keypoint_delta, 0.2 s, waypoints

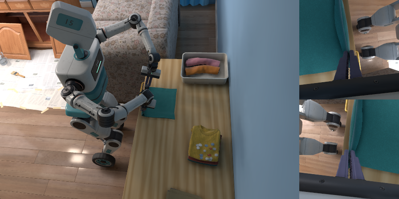R -211 1448 1015, -23 93 29, 95 28 -15, 5. L -186 1449 1195, -31 93 -21, -95 -29 14, 5. Base. Camera 1493, -9 79 60, 99 11 0

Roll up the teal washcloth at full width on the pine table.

R521504493469482511474493510 L522505502466480497472491496 B500500500
